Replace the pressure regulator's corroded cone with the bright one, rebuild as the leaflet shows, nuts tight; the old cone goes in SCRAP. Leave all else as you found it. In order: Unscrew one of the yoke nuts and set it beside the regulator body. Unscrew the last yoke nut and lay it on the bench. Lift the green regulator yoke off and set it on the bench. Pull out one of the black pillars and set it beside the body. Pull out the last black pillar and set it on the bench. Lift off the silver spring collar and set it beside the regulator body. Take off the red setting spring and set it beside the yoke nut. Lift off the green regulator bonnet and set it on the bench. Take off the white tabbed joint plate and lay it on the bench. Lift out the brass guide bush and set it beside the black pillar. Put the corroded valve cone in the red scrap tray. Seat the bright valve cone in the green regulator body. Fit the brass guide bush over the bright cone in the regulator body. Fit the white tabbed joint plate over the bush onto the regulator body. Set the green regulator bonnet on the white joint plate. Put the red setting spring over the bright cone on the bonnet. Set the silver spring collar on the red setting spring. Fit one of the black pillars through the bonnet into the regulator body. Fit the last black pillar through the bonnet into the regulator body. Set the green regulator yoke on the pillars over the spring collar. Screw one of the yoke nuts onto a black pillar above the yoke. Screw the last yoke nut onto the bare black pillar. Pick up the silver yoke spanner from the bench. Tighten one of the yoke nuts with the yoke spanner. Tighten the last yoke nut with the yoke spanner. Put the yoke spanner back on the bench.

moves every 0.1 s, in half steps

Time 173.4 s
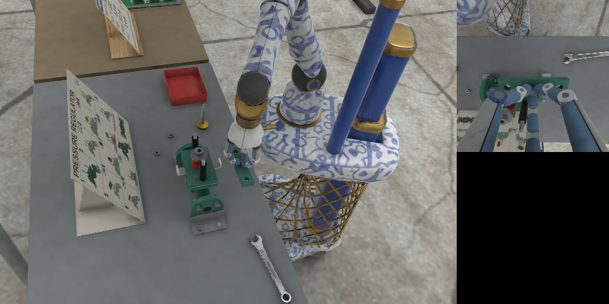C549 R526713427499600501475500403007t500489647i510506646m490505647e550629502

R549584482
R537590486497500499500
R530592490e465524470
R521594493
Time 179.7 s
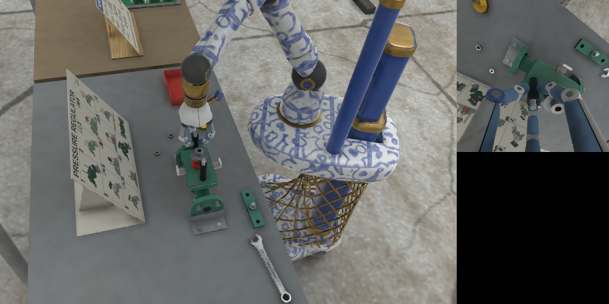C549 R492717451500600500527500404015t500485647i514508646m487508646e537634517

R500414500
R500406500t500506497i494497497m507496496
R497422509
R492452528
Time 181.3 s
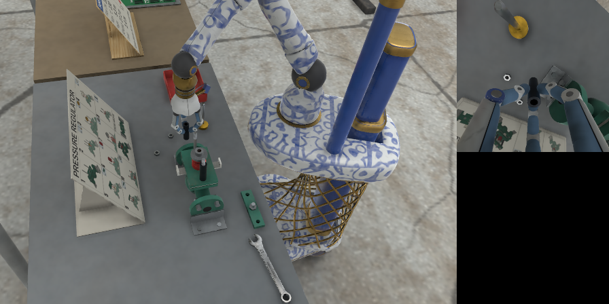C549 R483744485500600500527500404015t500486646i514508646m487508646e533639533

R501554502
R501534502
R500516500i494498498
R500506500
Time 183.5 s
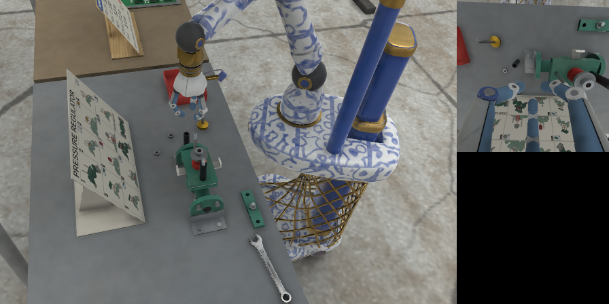C549 R488705466500600500474500403031t500476647i520512647m480512647e548628521

R527452403500538500500
R527464398497538499500
R527478396497538499500
R528492394498536501500
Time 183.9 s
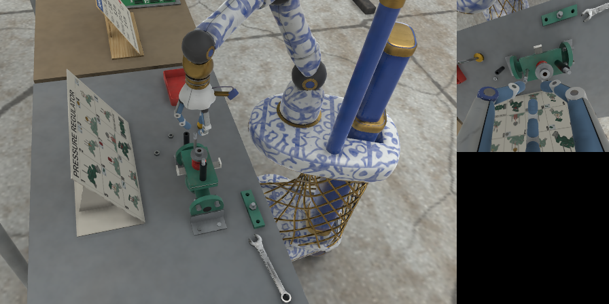C549 R494699444500600500448500415031t500476647i520512647m480512647e544630511

R527512398500536500500
R525530410500534500500
R516550440498526501500
R508566472496516501500e481516487
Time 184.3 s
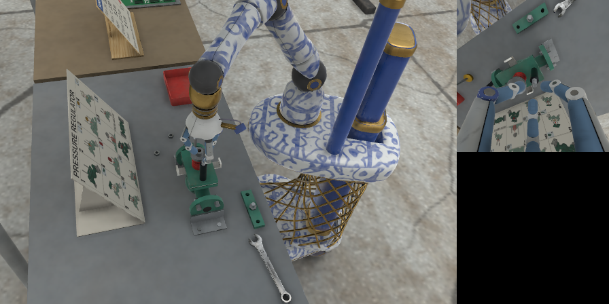C549 R498707428500600501431500428031t500476647i520512647m480512647e538635499

R503574495
R500570500
R500552500
R500532500500500500500
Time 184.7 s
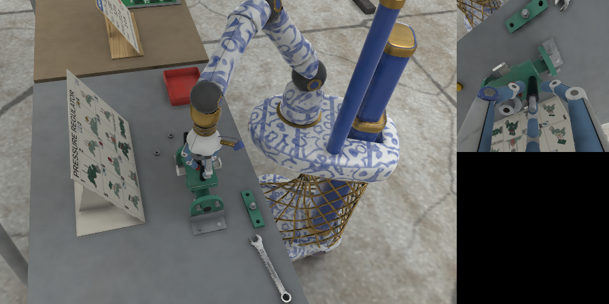C549 R498720427500600500430500429031t500476647i520512647m480512647e534638498

R501514502
hold
hold
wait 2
Rt500506500i495498500m504497500
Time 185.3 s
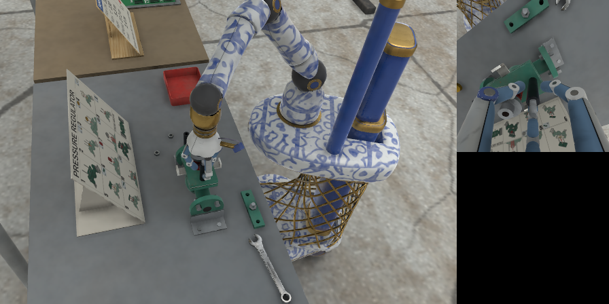C549 R498721427500600500430500429031t500477647i520512647m480512647e534638498

hold
Rt500506500i495497500m505497500
Rt500506500i495497500m505498500
Rt500506500i495497500m505498500
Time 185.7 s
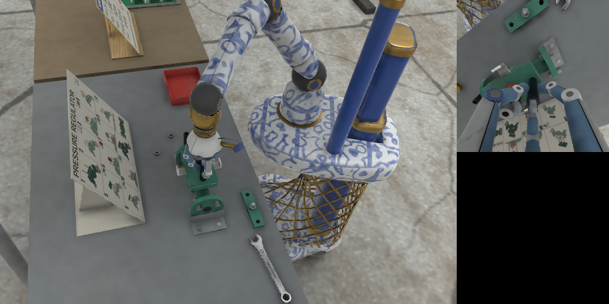C549 R498721427500600500430500429017t500484647i515509647m485509647e534638498

Rt500503500i495497500m505497500
Rt500503498i496498498m504498498
Rt500506496i492495495m508495495
R498494501
R500482500m507496496
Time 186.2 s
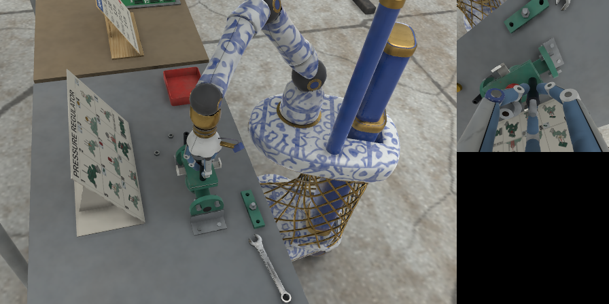C549 R498721427500600500430500429015t500485647i513508647m486508647e534638498

R500460500i493496496
R500434500
R500414500
R500406500
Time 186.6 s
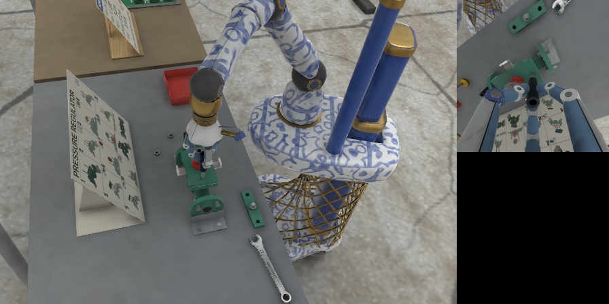C549 R498708427500600500430500429015t500485646i513508647m486508647e537636499

R503420491
R507452470
R513490445
R519526424
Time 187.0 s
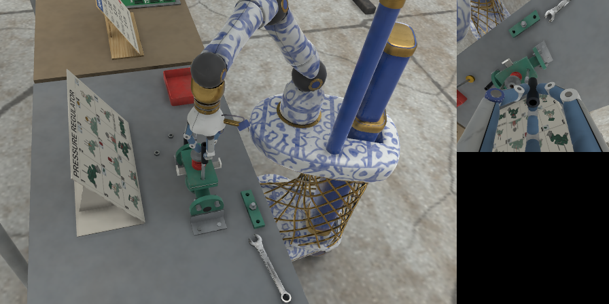C549 R500697421500600500430500429015t500485646i513508646m486508647e538637494

R522550415
R523568417e476544441
R520580426498500501500e476546447
R517588437
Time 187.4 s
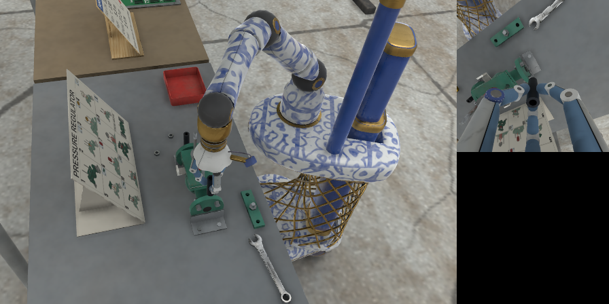C549 R504711404500600501430501429015t500485646i513508646m486508647e533646480

R515596449
R511602458
R506604468497500499500
R505606477
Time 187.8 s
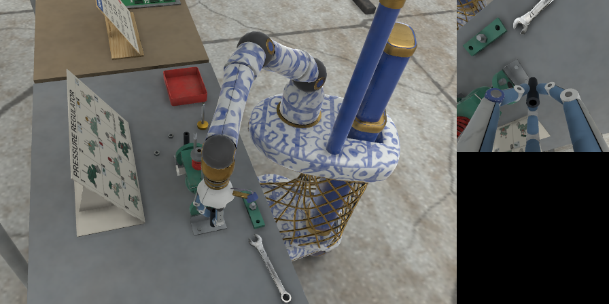C549 R507732395500600501430501429015t500485646i513508646m486508647e530656472

R504596488
R503580495
R500556500
R500536500
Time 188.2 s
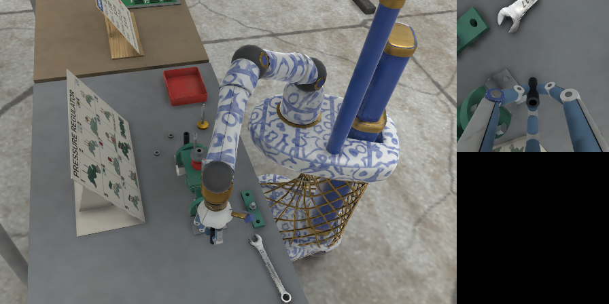C549 R507750393500600500430501429015t500485646i513508646m486508647e527662468

R500518500
hold
hold
hold
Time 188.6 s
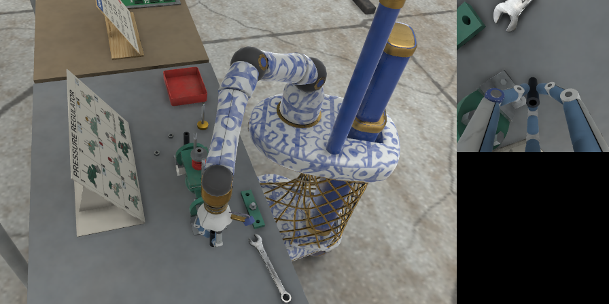C549 R507753393500600500430500429015t500485646i513508646m486508647e527663468

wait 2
Rt500503499i497498498m504497498
R500496500t500499500i499500500m501500500
R500488500i501500500m499501500
R501476502t500499500i501501500m498501500
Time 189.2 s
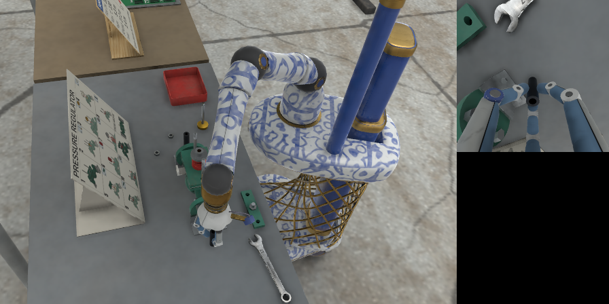C549 R507751393500600500430500429018t500484647i514508647m485509647e527663468

R501454502t500498500i502501500e502486512
R501430502500496500500t500497500i503502500m498501500
R498412507500490500500t500492500i507504500m494504500
R496402514500484500500
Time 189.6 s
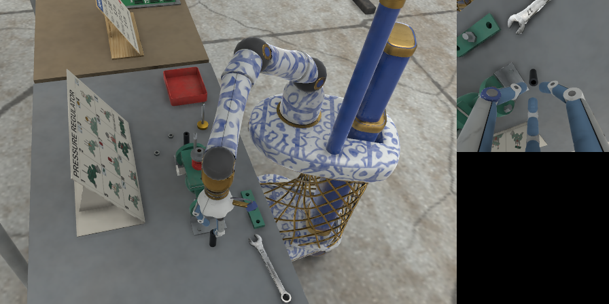C549 R507735394500600499433500425028t500478647i519511647m481511647e528658471

R493398523500480500500t500495500
R490402533501478502500
R488408546503478501500
R485416558502480499500
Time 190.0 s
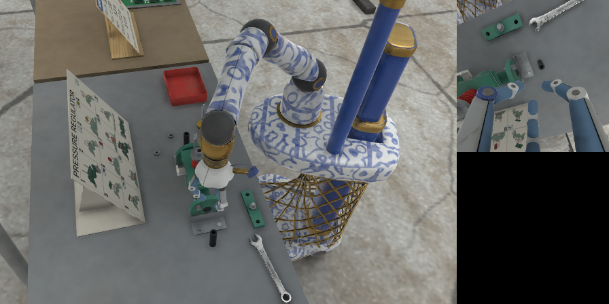C549 R505715402500600499446499416035t500475647i522513647m478513647e531649478

R483428571502480499500
R478440581502478499500e506462568
R477454590502478499500e506464574
R473468595502480499500e513466576
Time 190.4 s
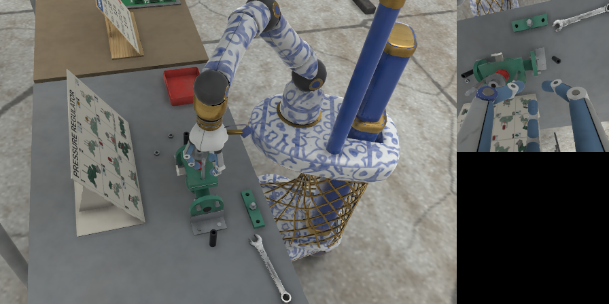C549 R500703419500600499460499408035t500475647i522513647m478513647e533640492

R474484599502480499500e518468574
R475500597502480499500e519474570
R479522577502484499500
R485542551502488499500
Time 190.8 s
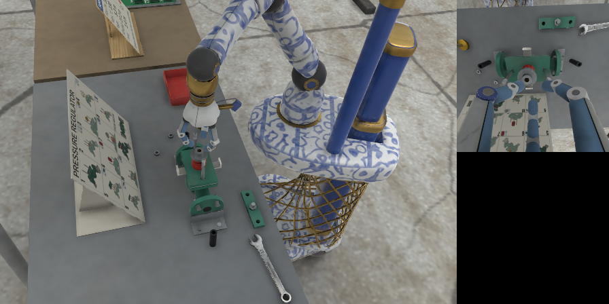C549 R496704437500600499472499404035t500475647i522513647m478513647e537635507

R494556525502492499500
R499558509
R500544500
R500528500
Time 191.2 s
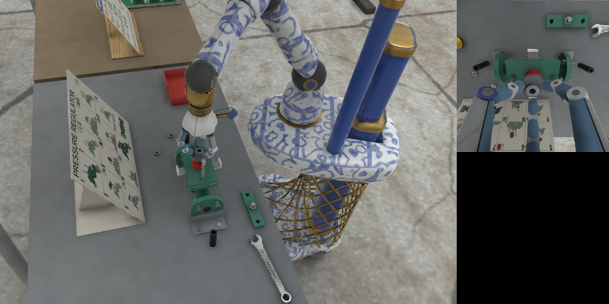C549 R495715439500600500475500403035t500475647i522513647m478513647e535636509

R500512500
hold
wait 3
Rt500506500i495497500m505497500
hold
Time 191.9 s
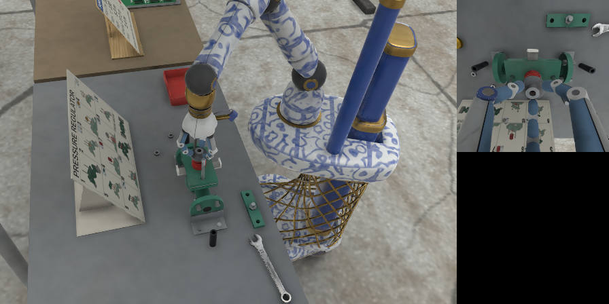C549 R495716439500600500475500403033t500476647i521512647m479513647e535636508

Rt500506500i495497500m505497500
Rt500506500i495497500m505497500
Rt500506500i495497500m505497500
Rt500500499i495497500m501499500
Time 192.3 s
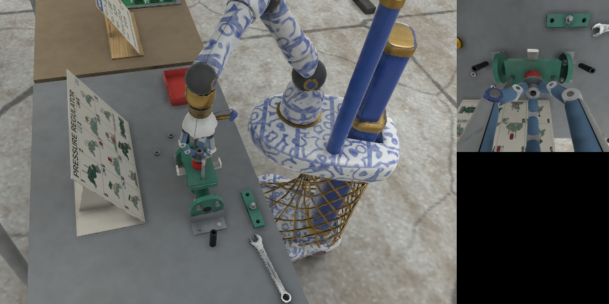C549 R495716439500600500475500403020t500483648i516509648m484510648e535636508

Rt500503498i496498498m504497497
Rt500507496i492495495m509494495
hold
Rt500506498i495497497m507496497
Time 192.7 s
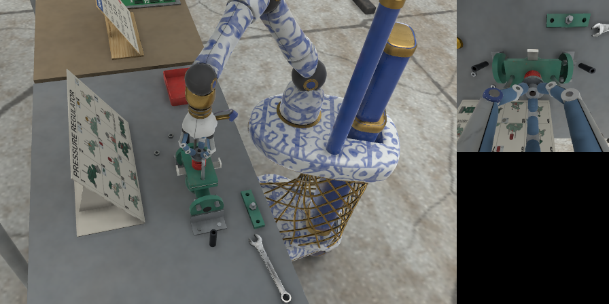C549 R495716439500600500475500403019t500483647i515509647m485509647e535636508

R500492500
R500480500
R501460502i494496497
R501438502
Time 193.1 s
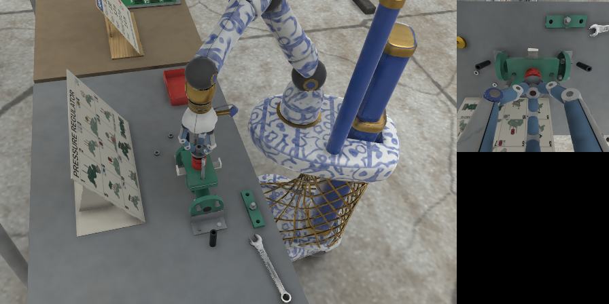C549 R495710440500600500475500403019t500483647i515509647m485509647e536635509

R506432517i493496497
R515440546t500507497i492495496m508495496
R525462576t500508497m509494496e568462545
R530488597
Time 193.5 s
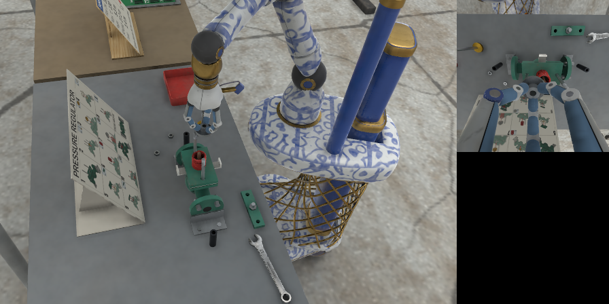C549 R499699451500600499475499403019t500483647i515509647m485509647e546629514

R532518603
R533542601t500507497
R531560593
R526574584504502499500
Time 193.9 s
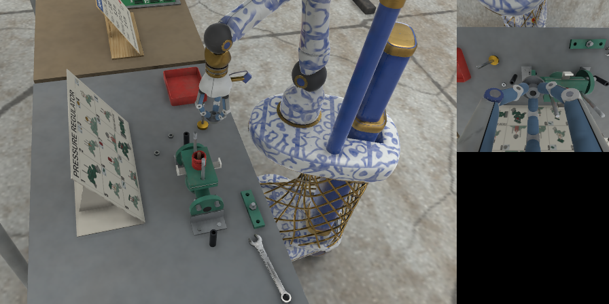C549 R505709471499600499475499403019t500483647i515509647m485509647e569622515

R522584573
R520590561
R516596549
R513600538500500500500
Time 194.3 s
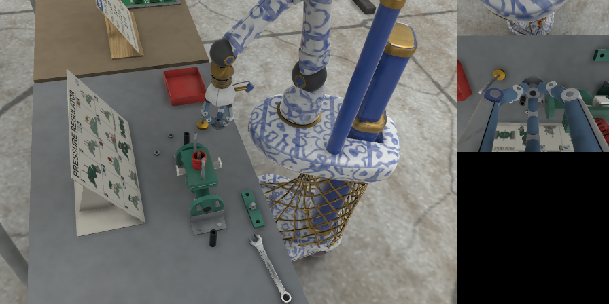C549 R509730483500600500474500403019t500483647i515509647m485509647e571622514

R509604527
R506604517
R504596507498498501500
R503580501
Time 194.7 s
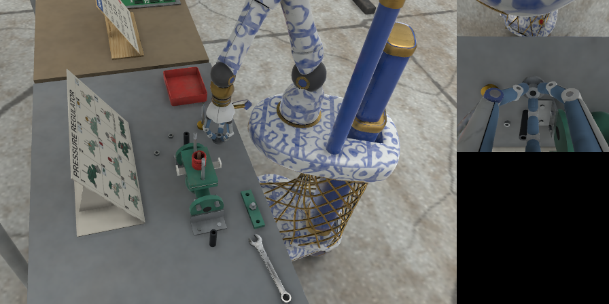C549 R510752487501600499475500403019t500483647i515509647m485509647e551627525

R502556499
R500534500
R500518500
hold
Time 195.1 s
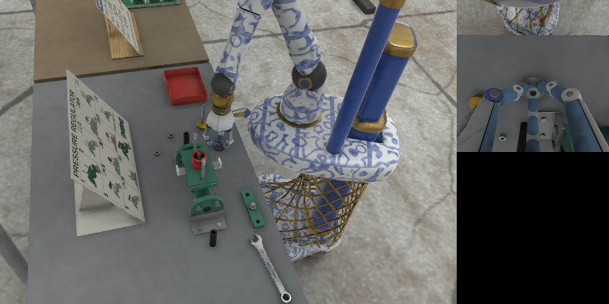C549 R510759487500600500475500403019t500483647i515509647m485509647e543631524

hold
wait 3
Rt500504499i496497498m504497498
R500496500t500501500i499500500m501500500
R500488500t500499500i501500500m499500500
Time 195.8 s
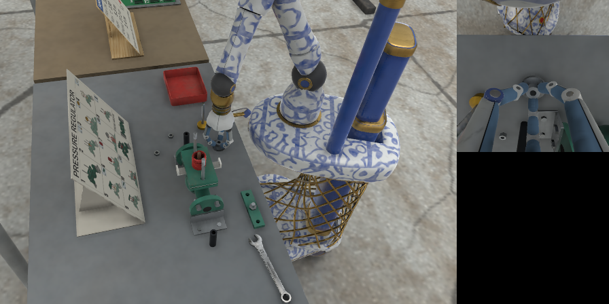C549 R510758487500600500475500403020t500483647i516509647m484510648e543631524

R500476500t500498500i501501500m499501500
R498452501t500498499i502501499m498501499
R497430499t500495500i505503500m495502500
R498412494502500499500t500490500i509505500m491505500
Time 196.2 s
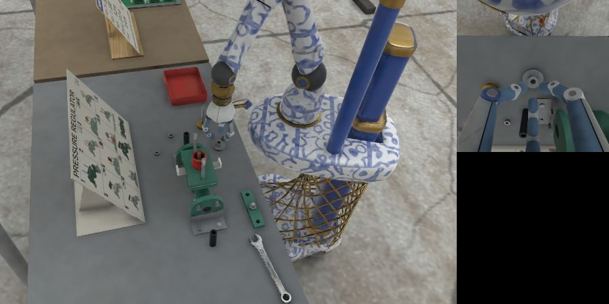C549 R510746486500600500475499403027t500479647i519511647m481511647e552627524

R496402487t500486500i513507500m488507500
R493398479i510505500
R490400470
R486404456
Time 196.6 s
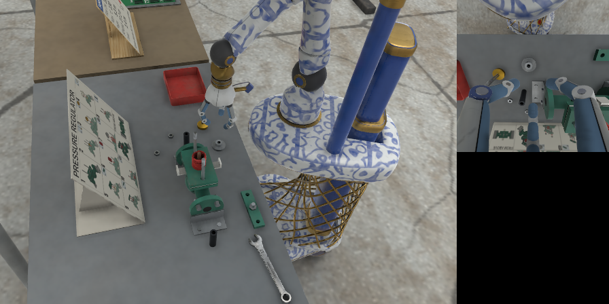C549 R508725481499600500475500403052t500466647i530517647m471517647e570622515

R482408447t500499500
R479414435
R477424425e434510541
R472436416
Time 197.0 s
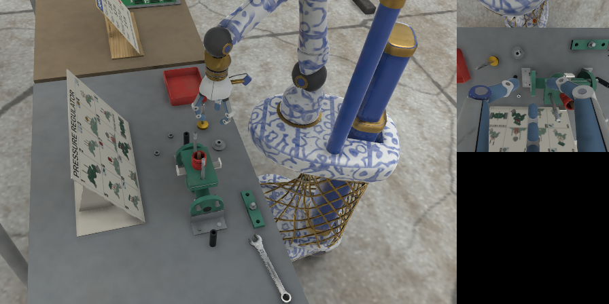C549 R504707467500600500475500403053t500466647i530517647m470518647e567622516

R470448409
R467466399498500501500
R467484399
R472510410
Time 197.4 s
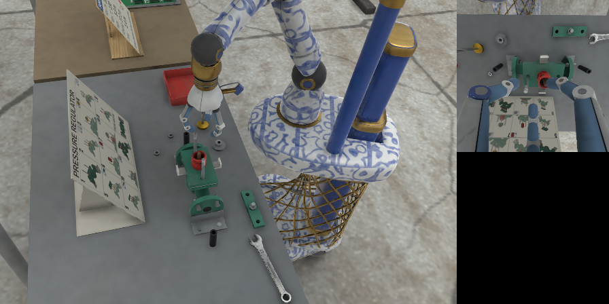C549 R497702447501600500475500403053t500466647i530517647m470518647e545629515

R479532429
R489558460
R496576487
R500578500e475516502
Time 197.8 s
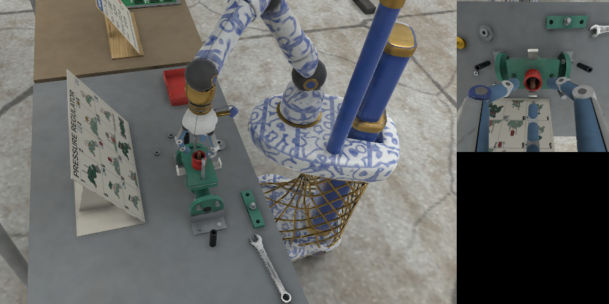C549 R495715439500600500475501403053t500466647i530517647m470518647e535635509

R500570500
R500550500
R500530500
hold
